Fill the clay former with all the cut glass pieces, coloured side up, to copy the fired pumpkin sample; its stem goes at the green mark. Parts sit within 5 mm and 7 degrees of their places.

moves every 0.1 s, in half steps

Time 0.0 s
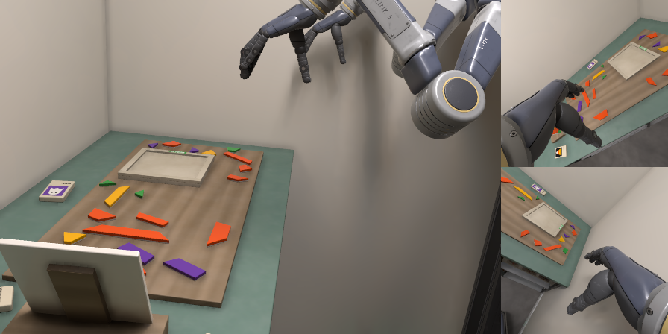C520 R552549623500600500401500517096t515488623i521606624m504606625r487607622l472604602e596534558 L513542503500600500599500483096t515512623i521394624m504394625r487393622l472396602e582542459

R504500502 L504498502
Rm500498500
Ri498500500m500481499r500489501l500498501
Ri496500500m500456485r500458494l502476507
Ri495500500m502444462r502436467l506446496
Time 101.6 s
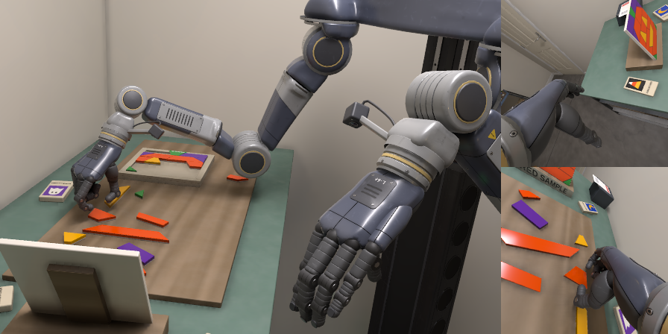C520 R424619502500600500447500415022t517521607i517573608m506544574r490540566l479539560e504597542 L527578376500600500580500560096t515512623i521394624m504394625r487393622l472396602e607578395

hold
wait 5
R500498502
hold
hold
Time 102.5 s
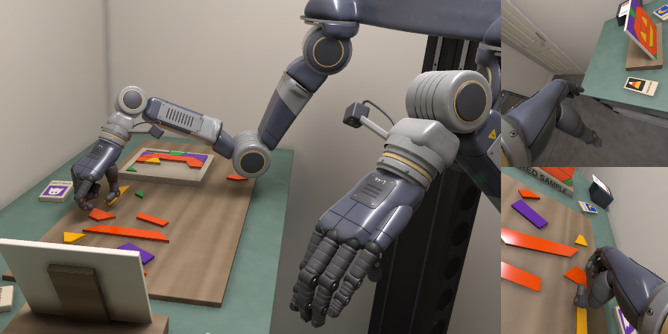C520 R424619502500600500447500415022t517521607i517573608m506544574r490540566l479539560e504597542 L527578376500600500580500560096t515512623i521394624m504394625r487393622l472396602e607578395

R502500502
hold
R504500500
R507510493
R509520485
R507522487
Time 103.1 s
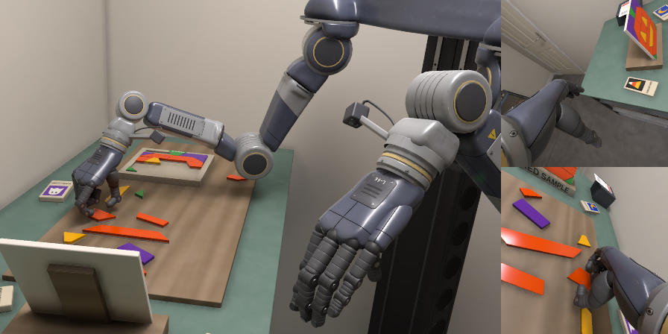C520 R425622500500600500447500415022t517521607i517573608m506544574r490540566l479539560e506598542 L527578376500600500580500560096t515512623i521394624m504394625r487393622l472396602e607578395

R505518494
R504510500
R502504500
hold
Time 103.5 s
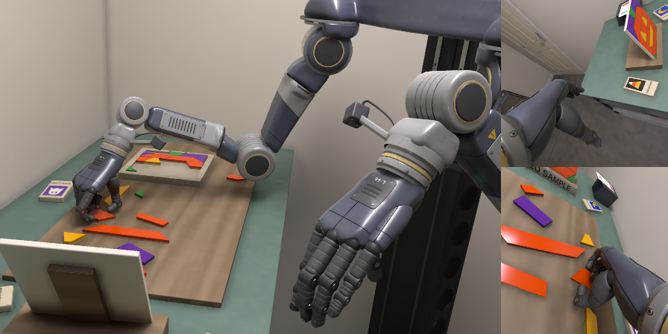C520 R426624499500600500447500415022t517521607i517573608m506544574r490540566l479539560e507598541 L527578376500600500580500560096t515512623i521394624m504394625r487393622l472396602e607578395

hold
Rt500504500i500495500
R502498502t500505500
Ri500495500
Rt499499499i500499499
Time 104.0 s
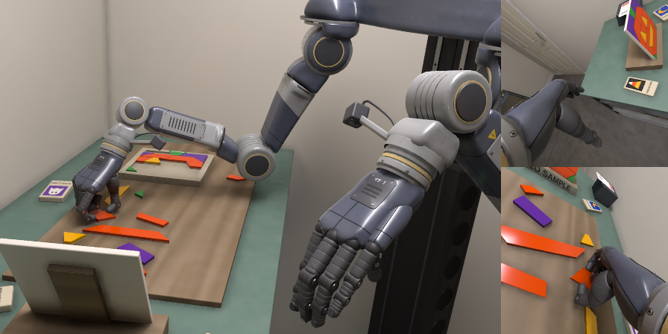C520 R426624499500600500447500415018t517524607i517569608m506544574r490540566l479539560e507598541 L527578376500600500580500560096t515512623i521394624m504394625r487393622l472396602e607578395

Rt500500499i501497499r500500499l500500499
Rt500502499i501496498m500500497r500500497l500500498
R502498502l501500497
R502492500t500505499i500496499m500500497r500500497
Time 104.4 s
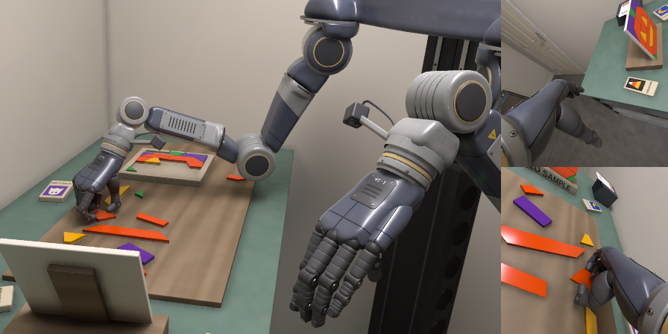C520 R426624500500600500447500415018t517523607i517568608m506544572r490540564l479539558e507598541 L527578376500600500580500560096t515512623i521394624m504394625r487393622l472396602e607578395

R502486500i501494498m500500497r500500497l501501497
R502474500t501506498m500500497r500500497
R503464506t501507498i501493498m500500497r500500497l500500498
R509462529498496500500m500500497r500500497l500500498
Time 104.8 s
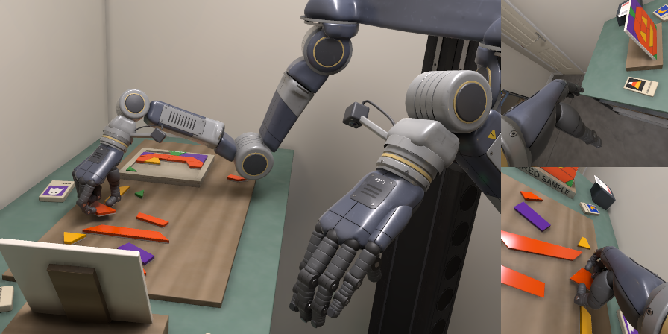C520 R426619500500600500447500415018t517524607i517568608m507544568r490540561l479540555e505597542 L527578376500600500580500560096t515512623i521394624m504394625r487393622l472396602e607578395

R519466558498490500500
R529474581500486500500t500507497i501492497m500500497r500501497l500501498
R535484596500484500500e513502535
R537490602500484500500m500500497l500501498
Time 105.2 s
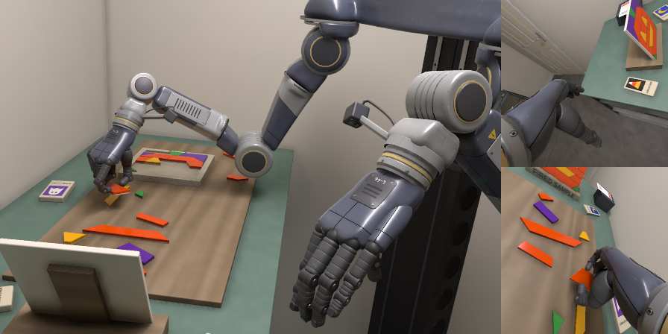C520 R431613516499600500455499411017t517524607i517568608m507544565r490541558l479540552e507598547 L527577376500600500580500560096t515512623i521394624m504394625r487393622l472396602e607578395

R537492604500484498500
R535494602500484498500m500501498r499501499l500501499
R535496602500482500500
R537498602500482500500
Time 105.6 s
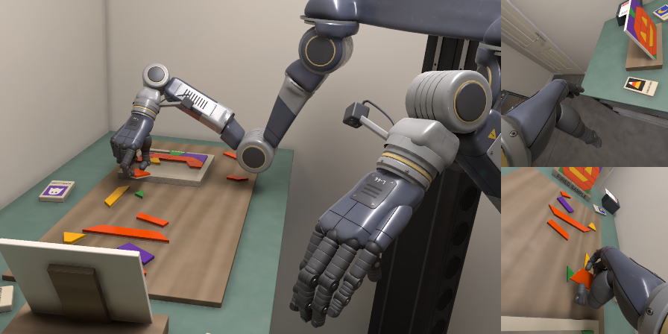C520 R438612538499600499466499406018t517524607i517568608m507545563r490542556l478541551e509598554 L527578376500600500580500560096t515512623i521394624m504394625r487393622l472396602e607578395

R537500604500484498500r500502499
R535502604502484498500
R533504601502482500500e507484557
R535506600500482500500e521478580
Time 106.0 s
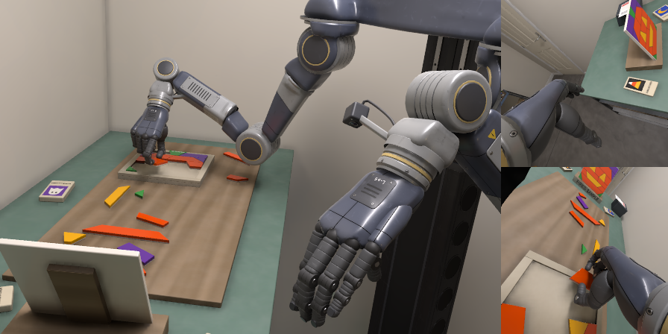C520 R445613561499600500478500402018t517524607i517568608m507545563r490543556l478542551e510595563 L527578376500600500580500560096t515512623i521394624m504394625r487393622l472396602e607578395

R537508600500486498500e528472585
R531512581500488498500e524476562
R521516556500490500500e515484537
R511510529
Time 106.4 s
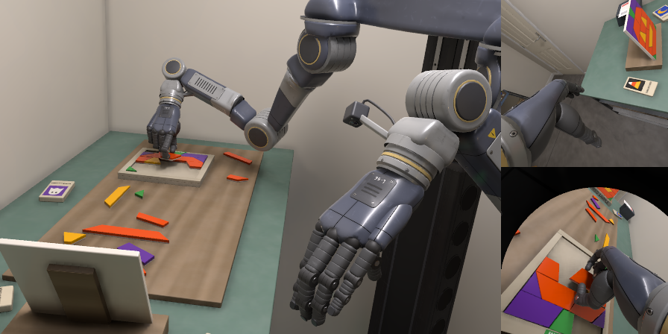C520 R451616578500600499488499401018t517524607i517568608m507545563r490543556l478542551e515591577 L527577376500600500580500560096t515512623i521394624m504394625r487393622l472396602e607578395

hold
hold
hold
hold
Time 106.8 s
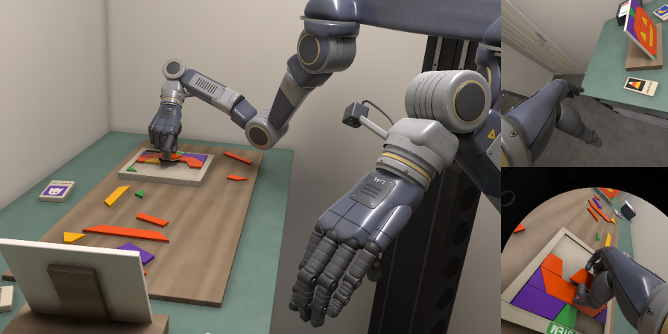C520 R452616579500600499488499401018t517524607i517568608m507545563r490543556l478542551e515590578 L527577376500600500580500560096t515512623i521394624m504394625r487393622l472396602e607578395

hold
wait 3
R502498498
hold
hold
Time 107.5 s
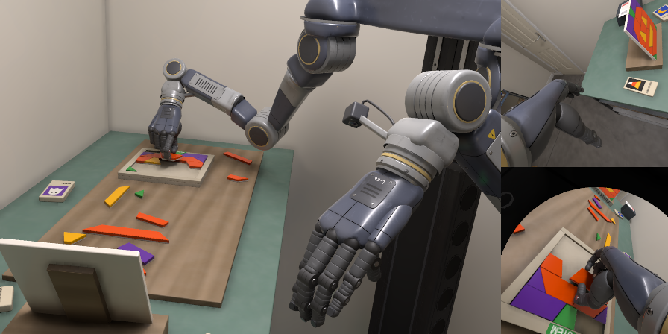C520 R452616579500600500488500401018t517524607i517568608m507545563r490543556l478542551e515590578 L527577376500600500580500560096t515512623i521394624m504394625r487393622l472396602e607578395

hold
R500504498499498494500
R498508498499496488500e489484515
R500508500499498490500
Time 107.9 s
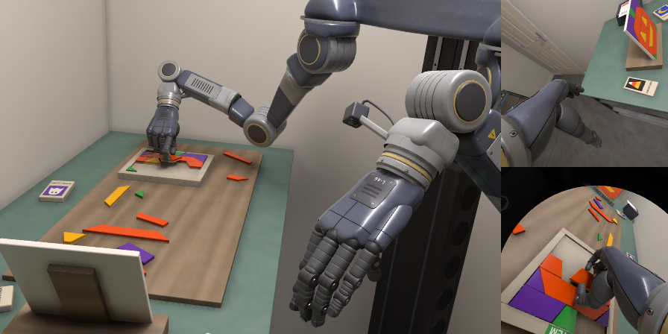C520 R451617579506600499490500400018t517524607i517568608m507545563r490543556l478542551e514589579 L527577376500600500580500560096t515512623i521394624m504394625r487393622l472396602e607578395

R502504502
R502506500
R502510500500498500500
R502508502
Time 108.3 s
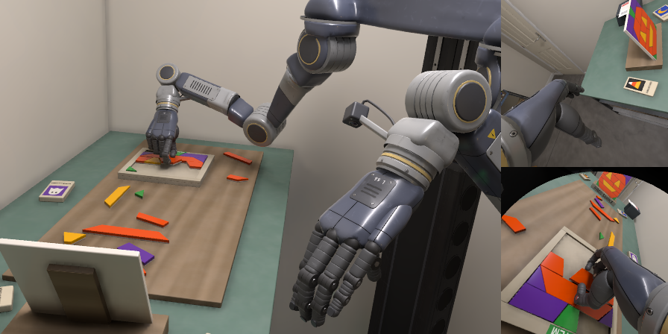C520 R451619579507600499491499400018t517524607i517568608m507545563r490543556l478542551e514588579 L527577376500600500580500560096t515512623i521394624m504394625r487393622l472396602e607578395

R498502504
hold
hold
hold
hold
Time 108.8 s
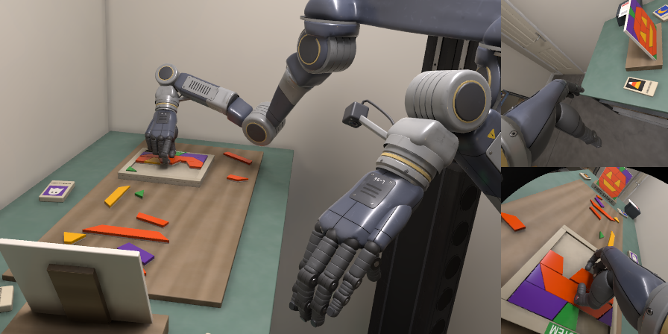C520 R451619579507600499491499400018t517524607i517568608m507545563r490543556l478542551e513588580 L527577376500600500580500560096t515512623i521394624m504394625r487393622l472396602e607578395

R502498500t500503499i501496499
R502496500t501500500i500499500
R502486500t500498500i500502500
R500478496t499497500i499503500
R491478469t499496500i499506500m500500501
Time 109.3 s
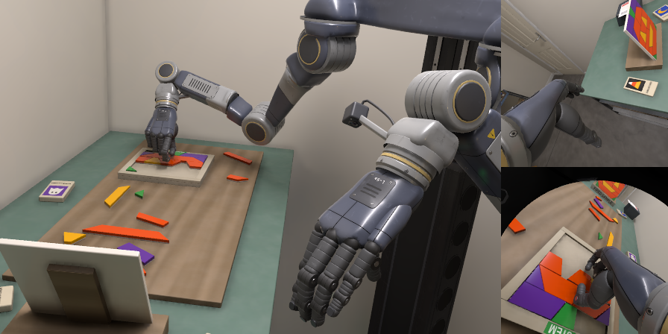C520 R451617579507600499491499400020t518522607i517569609m507545563r490543556l478542551e513588580 L527577376500600500580500560096t515512623i521394624m504394625r487393622l472396602e607578395

R480482438t499498499m500499505r500499502l500499501e491506485
R474488413500500502500i500502499m500498507r500498506l501498505e493504487
R471492403m500498508r500498504l500499504e490504483
R467494399500502502500m500500506r500498506l500499503e482506474
